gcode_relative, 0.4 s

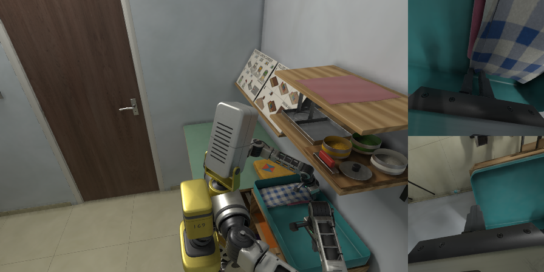R 359 -201 969, 13 -4 -99, -1 100 -4, 0. L 604 177 806, 36 0 -93, 0 100 0, 14. Base. Camera -109 -664 1826, 11 84 -53, 99 -16 -5

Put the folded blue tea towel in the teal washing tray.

T2 G91 G1 X0.1 Y-3.4 Z-0.1 A0.0 B0.0 C0.0 S8.0
